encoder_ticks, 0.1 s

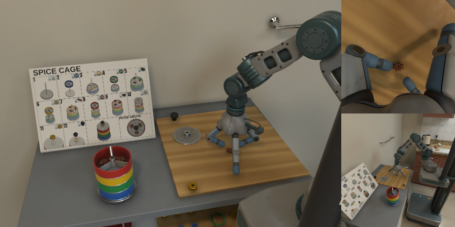R joints 61 -96 39 104 0 38 -42, 464 83 20, 0 0 -100, 22 97 0, 40, tips 0 -29 128, 124 0 138, 0 29 127, -124 0 138. Torso joints 573. Base. Camera -318 449 744, 81 -16 -56, -20 -98 -1
2743,954,2489,3227,2046,2476,1571,40,0,-29,128,124,0,138,0,29,127,-124,0,138,573,0,0,2048

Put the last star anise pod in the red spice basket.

2737,959,2523,3226,2046,2442,1572,40,0,-29,127,124,0,139,0,30,127,-124,0,138,573,0,0,2048
